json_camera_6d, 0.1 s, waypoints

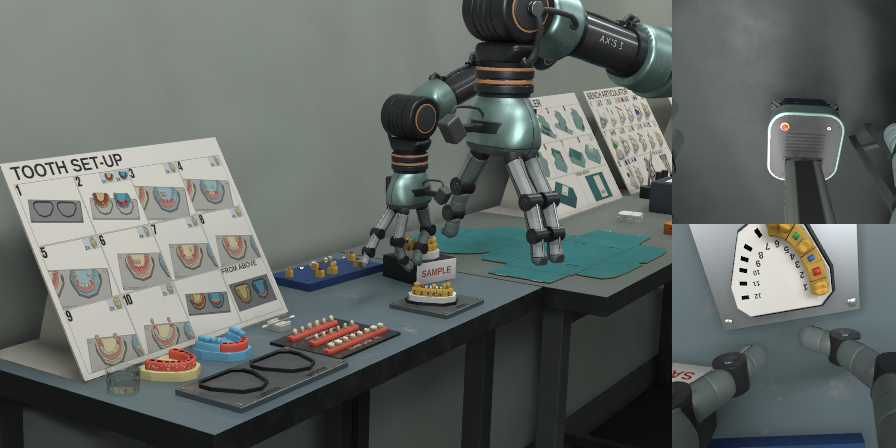R 121 57 1834, 1 97 23, -68 18 -71, 62, tips 0 -19 145, 12 17 146, -12 102 129. L 169 13 1173, -2 98 19, -56 -17 81, 126, tips 0 75 145, 12 -74 147, -12 -74 147. Base. Camera 1293, 2 -98 -19
{"right": {"position": [0.121, 0.057, 1.834], "rotation": [0.736, 0.148, -0.661, -0.677, 0.181, -0.713], "gripper": 0.062, "thumb": [0.000, -0.019, 0.145], "index": [0.012, 0.017, 0.146], "middle": [-0.012, 0.102, 0.129]}, "left": {"position": [0.169, 0.013, 1.173], "rotation": [-0.826, 0.092, -0.556, -0.564, -0.168, 0.809], "gripper": 0.126, "thumb": [0.000, 0.075, 0.145], "index": [0.012, -0.074, 0.147], "middle": [-0.012, -0.074, 0.147]}, "base": [0.000, 0.000, 0.000]}

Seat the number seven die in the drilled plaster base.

{"right": {"position": [0.071, 0.046, 1.883], "rotation": [0.058, 0.196, -0.979, -0.998, 0.022, -0.054], "gripper": 0.062, "thumb": [0.000, -0.019, 0.145], "index": [0.012, 0.016, 0.146], "middle": [-0.012, 0.102, 0.129]}, "left": {"position": [0.169, 0.013, 1.172], "rotation": [-0.826, 0.091, -0.556, -0.563, -0.169, 0.809], "gripper": 0.126, "thumb": [0.000, 0.075, 0.145], "index": [0.012, -0.074, 0.147], "middle": [-0.012, -0.074, 0.147]}, "base": [0.000, 0.000, 0.000]}
